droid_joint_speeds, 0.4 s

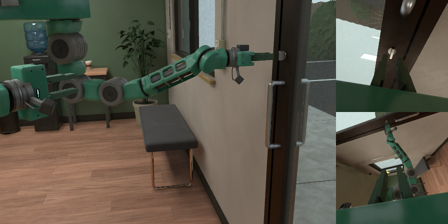R joints 1 6 52 65 136 -120 74, 480 -8 1201, -13 99 0, 0 0 -100, 24. L joints 30 6 68 41 126 38 30, 612 702 1200, 61 80 0, -80 61 0, 24. Torso joints 426. Base. Camera 1169 -379 1335, -69 67 -28, 71 71 -3

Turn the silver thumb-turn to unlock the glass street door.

[0.00, 0.00, 0.00, 0.00, 0.00, 0.00, 0.00, 0.77, 0.06, 0.48, -0.32, -0.28, -0.03, -0.14, 0.14, 1.00, 0.000, 0.000, 0.000, 0.000]
